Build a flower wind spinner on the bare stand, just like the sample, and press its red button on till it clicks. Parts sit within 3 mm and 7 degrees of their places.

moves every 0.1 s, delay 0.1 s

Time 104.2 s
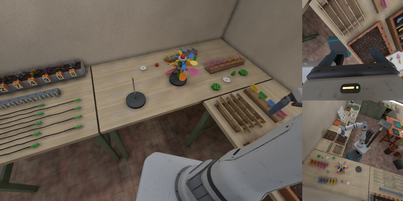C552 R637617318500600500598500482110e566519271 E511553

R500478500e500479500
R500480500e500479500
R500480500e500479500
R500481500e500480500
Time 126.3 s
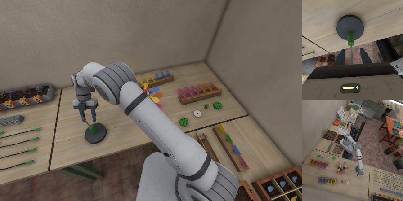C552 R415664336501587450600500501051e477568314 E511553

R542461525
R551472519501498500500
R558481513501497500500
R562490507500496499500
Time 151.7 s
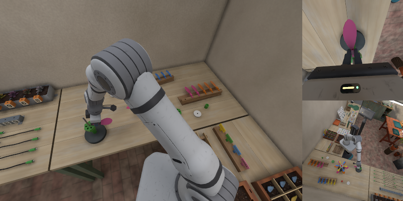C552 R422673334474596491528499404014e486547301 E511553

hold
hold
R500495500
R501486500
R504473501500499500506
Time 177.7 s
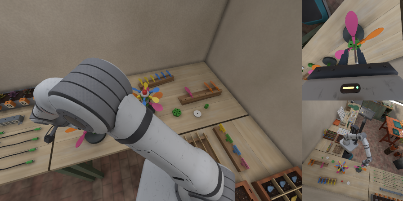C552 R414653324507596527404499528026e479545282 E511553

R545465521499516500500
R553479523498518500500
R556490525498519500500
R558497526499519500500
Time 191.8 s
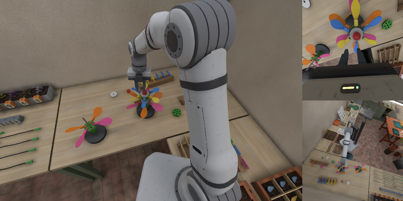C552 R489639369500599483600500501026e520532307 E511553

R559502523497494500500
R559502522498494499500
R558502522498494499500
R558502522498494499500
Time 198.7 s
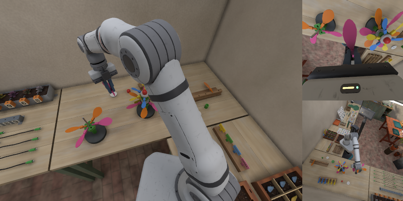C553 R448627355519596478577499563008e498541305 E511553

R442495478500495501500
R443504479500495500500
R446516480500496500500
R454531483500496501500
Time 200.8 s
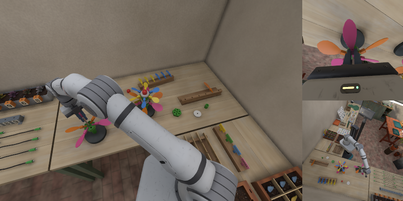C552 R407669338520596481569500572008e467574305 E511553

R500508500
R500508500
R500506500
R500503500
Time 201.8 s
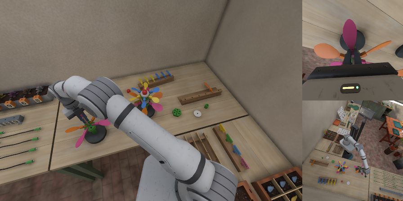C552 R407673338520596481569500572008e466576305 E511553

hold
hold
R500498500
R500490500
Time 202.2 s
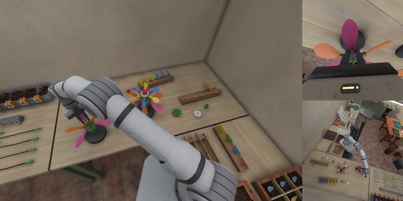C552 R407673338520596481569500572020e466576305 E511553

R501480500500500500506
R503466502
R507456504500501500500
R515450510
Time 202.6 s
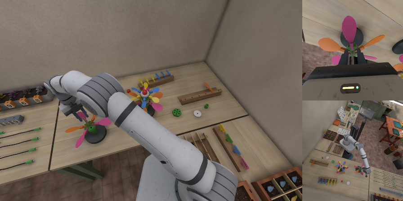C552 R408662338520596481570500572026e468572304 E511553

R526450516500502500500
R537460523500502500500
R546472528500503500500
R551485531500503500500
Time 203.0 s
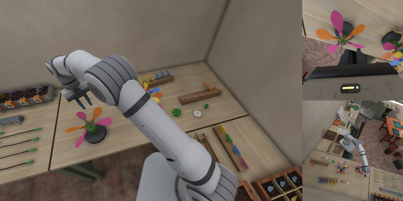C552 R420643346519596481572500570026e478558305 E511553

R552495532501503500500
R553502532501503500500
R553505532500503500500
R553506533500503500500
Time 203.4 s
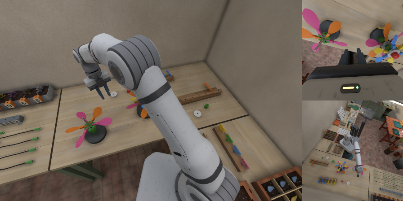C552 R443641360517596480575500566026e491550310 E511553

R553506533501503500500
R553506532501503500500
R553506532501503500500
R553507532501503500500
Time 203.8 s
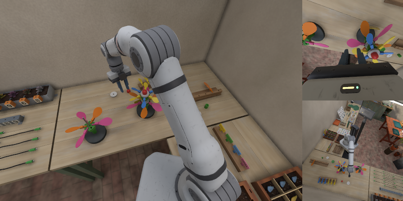C552 R466644375516597480578500563026e502547317 E511553

R553507532501503500500
R553506532500504499500
R553506531500504499500
R554507529501503500500
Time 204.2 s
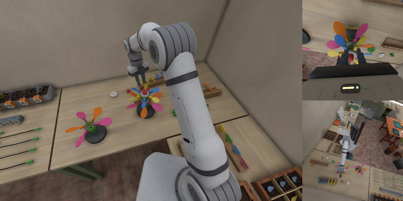C552 R489647389515597479581500558026e513549324 E511553

R556507527501503500500
R557507524501503500500
R557508522501504500500
R558508520501504500500
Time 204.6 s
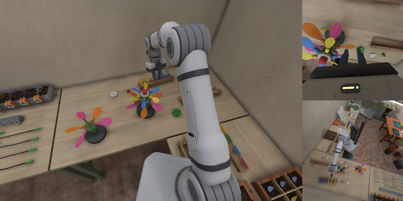C553 R516651402513597479585500553026e527553333 E511553

R559508517501504500500
R560508514501504500500
R560508512501504500500
R561508509501504500500
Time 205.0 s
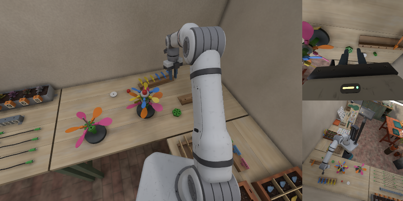C553 R539654408511597480587500549026e537555337 E511553

R561509507501504500500
R561509506501504500500
R561509506500504500500
R561509506500504500500
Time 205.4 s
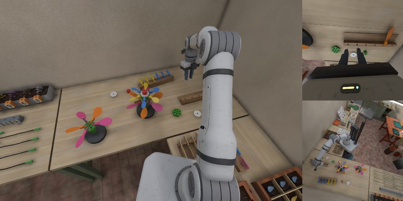C552 R565658412510597480590500543026e550559340 E511553

R561510506501504499500
R561512505501504499500
R560515505501504500500
R557522505501504500500
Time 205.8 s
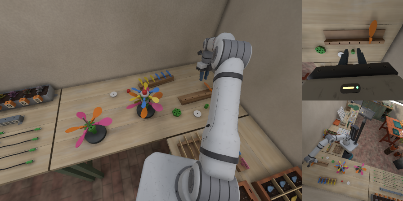C552 R592662415508598480593500537026e564568343 E511553

R551528505501504500500
R538533503
R524533502501501499500
R512527501500501499500
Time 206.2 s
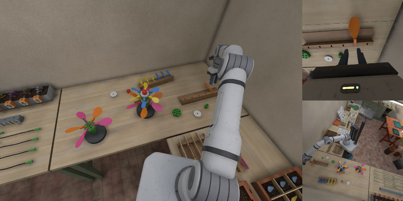C553 R611675416507598480594500533026e577583346 E511553

R504518500
R501509500
hold
hold
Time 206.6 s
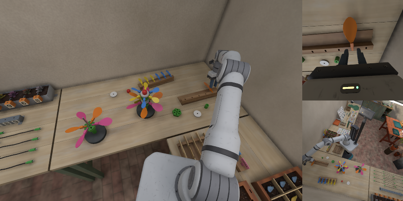C552 R614682417507598480595500532026e579590348 E511553

hold
hold
R499511499
R498521499500501500500
R499524499
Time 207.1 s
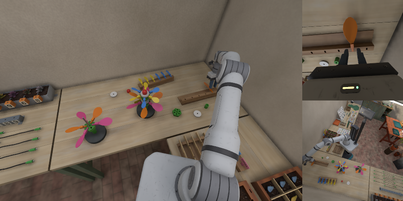C552 R613685417507598480595500532026e579591348 E511553

R500519500
R500511500
hold
hold
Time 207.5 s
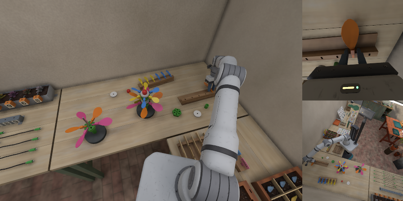C553 R613692417507598480595500532026e579596349 E511553

R500500500501500500482
hold
hold
hold
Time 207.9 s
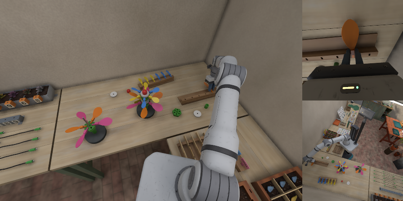C552 R613692417507598481595499532012e579596349 E511553

R500498499
R500491499
R500482500500500500497
R499471500
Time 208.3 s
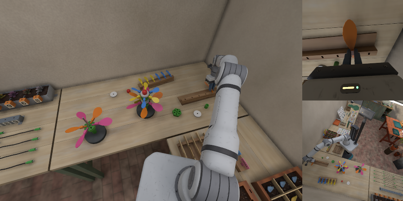C553 R613689416507598481595499532009e579594349 E511553

R498460499500499500500
R493450497500496500500
R487443494500493500500
R478444490500488500500
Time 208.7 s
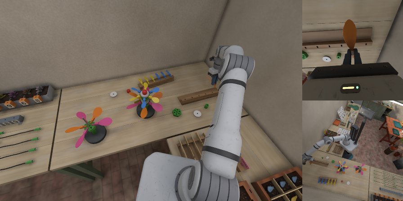C553 R611671416508598481594499535008e577583346 E511553

R469449485499483500500
R460459481499479500500
R452469478500475500500
R448480476500472501500
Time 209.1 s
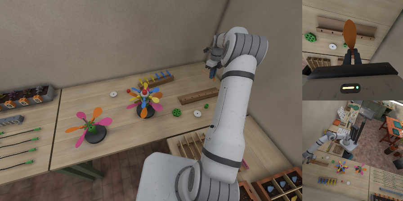C553 R597651409513598484581499559008e568560337 E511553

R446487475500471501500
R445493474499470500500
R444496474499470500500
R444498474500470501500
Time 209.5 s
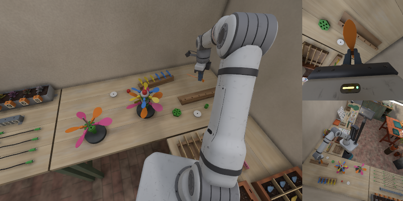C552 R573646398519598491547499588008e554543325 E511553

R445498474500470501500
R445498474500470500500
R444498474500470500500
R444498474500470501500
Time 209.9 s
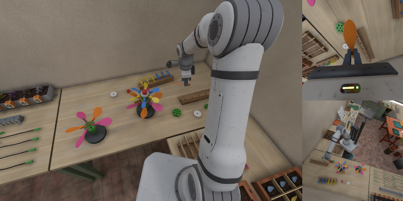C552 R549646386521598500503499600008e543533314 E511553

R444498474499470501500
R444498474499469501500
R443498474500469501500
R443497474500470501500
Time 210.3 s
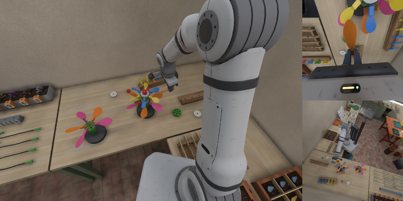C553 R525645374519598509458500591008e533527303 E511553

R444497474500470500500
R443498474500469500500
R443499474499469501500
R443498475499469501500
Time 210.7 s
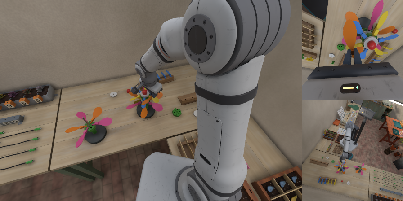C552 R500644363513598517422500562008e526524294 E511553

R443498475500470501500
R443498475500470501500
R443498474499469501500
R443498475499469501500
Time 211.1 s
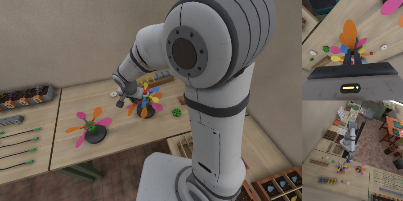C552 R476643351504598521402500521008e519524288 E511553

R442499475500469501500
R442500475500469501500
R442502475499470501500
R443507475499470500500
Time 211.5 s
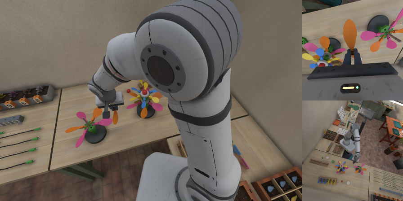C552 R451643339495598520403500474008e511525285 E511553

R444514476500471500500
R449524478500473501500
R457534482499477501500
R471539488499485501500
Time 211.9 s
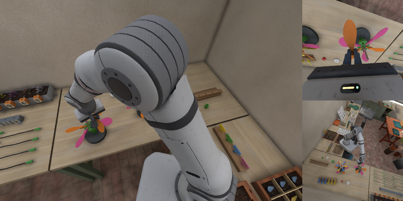C552 R429651329487598516423500437008e498531284 E511553

R483538494500492501500
R493530498500496501500
R498520500
R500510501
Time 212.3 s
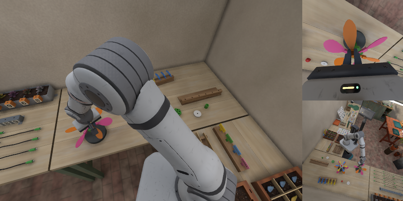C552 R422665326485598514431500428008e487539288 E511553

hold
hold
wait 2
R496503498
R492506496500501500500
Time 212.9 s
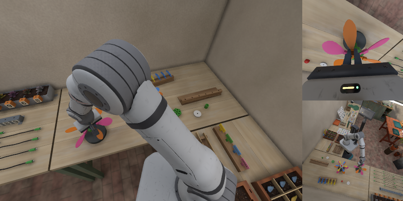C552 R422667326485598514431499428008e486541288 E511553

R493508497
R497507499
R500507500
R500508500
